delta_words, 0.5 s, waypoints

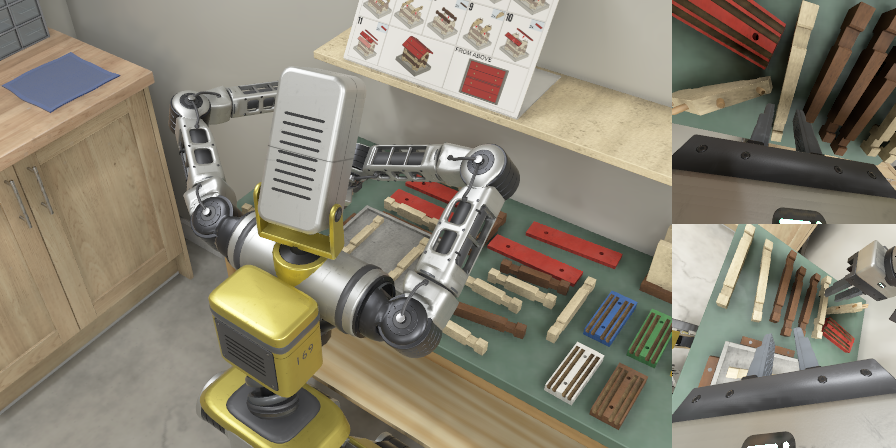R -65 1059 1300, -34 78 52, 13 -51 85, 28. L -110 1142 1520, 0 100 0, -58 0 -82, 28. Base. Camera 1198, -3 66 75, 100 4 0

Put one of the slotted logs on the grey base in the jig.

R left 76 down 47 away 30 tipnear 14 cw 10 tipleft 27 L right 0 B500500500
